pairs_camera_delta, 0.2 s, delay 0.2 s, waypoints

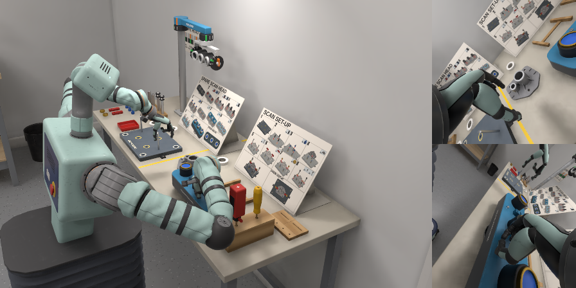R -69 193 1515, -1 89 46, -25 -45 86, 0, tips 15 31 89, 16 46 91, 6 36 59. L -224 -31 1758, -2 89 46, -91 18 -38, 40, tips 13 -3 105, 13 -75 105, 6 -37 62. Base. Camera 1746, 1 -89 -46

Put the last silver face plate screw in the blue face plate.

R: position x=+0 y=+0 z=+0 grip=+9 thumb thumb_x=+0 thumb_y=-7 thumb_z=+1 index index_x=-1 index_y=+8 index_z=+1 middle middle_x=-1 middle_y=+0 middle_z=+3 | L: position x=+0 y=+0 z=+0 rotation rx=-0.1 ry=-0.1 rz=+0.0 grip=-1 thumb thumb_x=+0 thumb_y=-1 thumb_z=+0 index index_x=+0 index_y=+0 index_z=+0 middle middle_x=+0 middle_y=+0 middle_z=+0 | base forward=+0 left=+0 turn_left=+0.0
